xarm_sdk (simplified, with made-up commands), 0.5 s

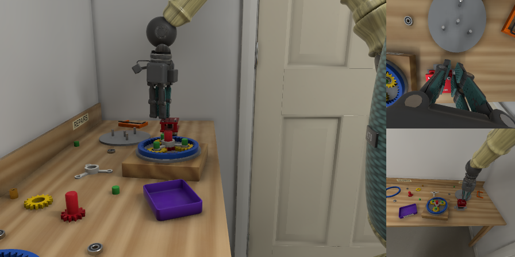R 706 -291 93, 5 -1 -100, -12 -99 0, 13. Camera 392 642 295, 21 -94 -25, -98 -22 0
arm.set_servo_cartesian([705.6, -290.6, 93.1, -179.9, -3.0, -6.8])
arm.set_gripper_position(102)

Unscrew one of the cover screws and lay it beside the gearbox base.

arm.set_servo_cartesian([694.7, -303.2, 92.8, -179.7, -2.9, -75.4])
